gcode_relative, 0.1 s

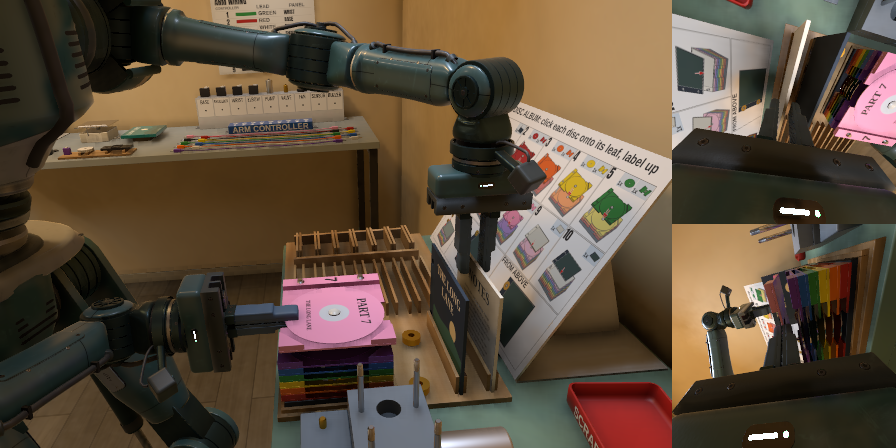R 388 26 92, 93 36 0, 0 1 -100, 0. L 594 136 131, 0 0 -100, -94 -35 0, 15. Base. Camera 603 -435 421, -28 88 -39, 96 29 -5

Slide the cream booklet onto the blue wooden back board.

T1 G91 G1 X0.0 Y0.0 Z0.0 A0.0 B0.0 C0.0 S0.3
T2 G91 G1 X-0.2 Y-0.1 Z-0.5 A-0.4 B-0.2 C0.0 S0.2
